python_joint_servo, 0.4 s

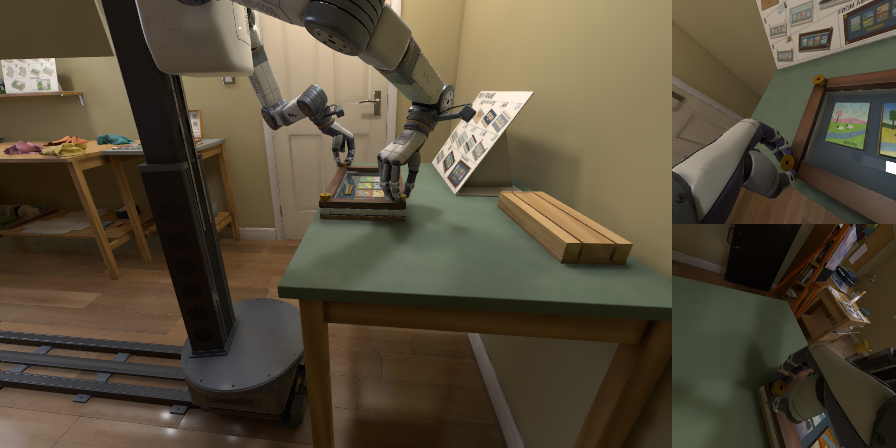R joints 67 30 -97 73 84 -103 -165, 481 -242 863, 0 0 -100, -85 -53 0, 18, tips 15 28 124, 24 61 125, 6 61 125, -10 40 63, -21 39 57. L joints 13 27 -59 120 -13 -107 92, 382 133 862, 0 0 -100, -80 -60 0, 18, tips 15 -30 124, 24 -63 126, 6 -62 125, -10 -40 61, -21 -40 55. Torso joints 809. Base. Camera 302 -887 1078, 4 92 -40, 100 -6 -3
right.servo_j([1.165, 0.522, -1.688, 1.281, 1.471, -1.796, -2.886])
right.gripper.move(0.018)
right.move_thumb(0.015, 0.028, 0.124)
right.move_index(0.024, 0.061, 0.125)
right.move_middle(0.006, 0.061, 0.125)
right.move_ring(-0.010, 0.040, 0.063)
right.move_little(-0.021, 0.039, 0.057)
left.servo_j([0.223, 0.478, -1.030, 2.100, -0.221, -1.860, 1.608])
left.gripper.move(0.018)
left.move_thumb(0.015, -0.030, 0.124)
left.move_index(0.024, -0.063, 0.126)
left.move_middle(0.006, -0.062, 0.125)
left.move_ring(-0.010, -0.040, 0.061)
left.move_little(-0.021, -0.040, 0.055)
torso.move(0.809)
base.move(0.000, 0.000, 0.000)

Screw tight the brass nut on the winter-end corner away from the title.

right.servo_j([1.084, 0.580, -1.512, 1.158, 1.681, -1.724, -2.472])
right.gripper.move(0.003)
right.move_thumb(0.017, 0.043, 0.120)
right.move_index(0.023, 0.053, 0.124)
right.move_middle(0.006, 0.052, 0.122)
right.move_ring(-0.010, 0.040, 0.059)
right.move_little(-0.020, 0.039, 0.054)
left.servo_j([0.303, 0.746, -1.135, 2.196, -0.040, -1.398, 1.264])
left.gripper.move(0.003)
left.move_thumb(0.017, -0.048, 0.118)
left.move_index(0.022, -0.052, 0.122)
left.move_middle(0.006, -0.054, 0.122)
left.move_ring(-0.010, -0.041, 0.057)
left.move_little(-0.021, -0.041, 0.052)
